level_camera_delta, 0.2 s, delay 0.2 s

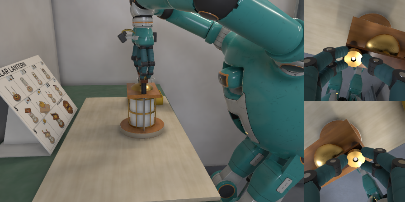R -41 158 901, 1 100 1, 41 -1 91, 17, tips 0 -18 145, 12 18 146, -12 16 146. L -25 158 769, 1 100 0, -33 0 94, 18, tips 0 18 145, 12 -17 146, -12 -16 146. Base. Camera 403, 0 31 95, 100 -1 0

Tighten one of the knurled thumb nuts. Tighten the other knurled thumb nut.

R497500503501608501485t500526487i500481492m500481492 L500500498501608500485t500476488i500519492m500517493 B500500500
